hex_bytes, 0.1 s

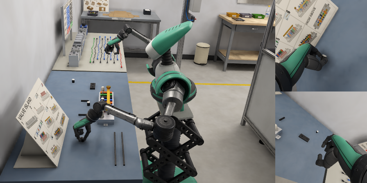R -144 673 1978, 0 100 -2, -100 0 -9, 16, tips 17 25 106, 17 68 108, 7 44 74, -10 40 66, -21 39 59. L -229 879 1201, 4 98 -20, 98 -8 -19, 0, tips 30 -40 121, 15 -61 125, 7 -45 62, -10 -43 56, -22 -42 51. Base. Camera 897, 3 44 90, 100 -7 0

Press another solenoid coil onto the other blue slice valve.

800800800800800800D598008008008008008008008008008008008008008008008017FB80C800800800FFF800800800800800800800800800800800800800800800800800800
